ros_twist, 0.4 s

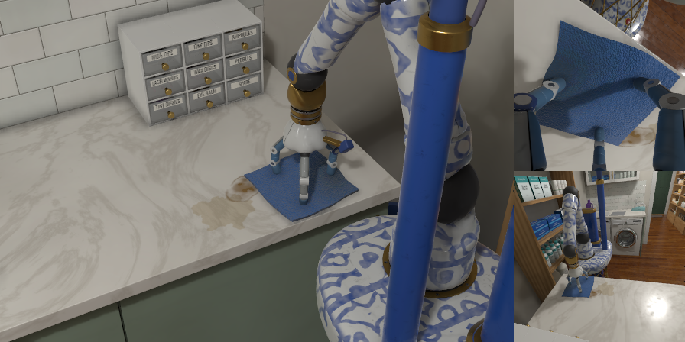R 387 62 917, 0 1 -100, 0 100 1, 110, tips 0 -63 146, 55 32 147, -55 32 147. Camera -604 642 1827, 71 -34 -61, -45 -89 -3

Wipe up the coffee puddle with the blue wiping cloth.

twist: {linear: {x: 0.001, y: 0.001, z: 0.133}, angular: {x: 0.00, y: 0.00, z: 0.00}}
gripper: {position: 0.142}
thumb: {thumb_x: 0.000, thumb_y: -0.045, thumb_z: 0.001}
index: {index_x: 0.042, index_y: 0.027, index_z: 0.000}
middle: {middle_x: -0.041, middle_y: 0.028, middle_z: 0.000}
